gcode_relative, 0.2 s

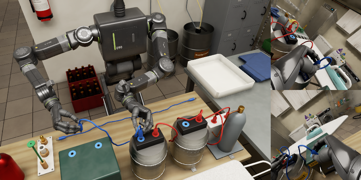R 545 -363 321, 49 80 -36, 85 -52 0, 11, tips 14 32 125, 24 58 125, 7 58 126, -10 43 56, -22 42 51. L 659 -127 323, 89 -41 -18, -42 -91 -1, 11, tips 14 -32 124, 24 -57 125, 6 -58 125, -10 -43 56, -22 -42 51. Base. Camera 1150 -304 1002, -71 23 -67, 34 94 -3

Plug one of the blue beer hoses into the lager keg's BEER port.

T1 G91 G1 X0.0 Y0.0 Z0.0 A0.0 B0.0 C0.0 S0.1
T2 G91 G1 X0.2 Y0.9 Z-2.1 A0.8 B-0.5 C0.0 S0.0
